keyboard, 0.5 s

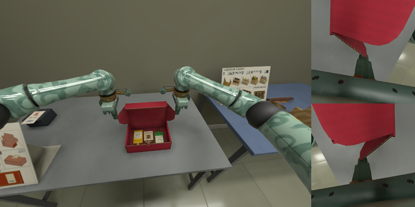R 117 403 402, -1 100 1, -10 -1 100, 0. L -209 404 369, -1 100 0, 10 0 -99, 0. Base. Camera 602, 0 65 76, 100 0 0

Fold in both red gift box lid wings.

R> a35 f21 L> d34 f21 w7
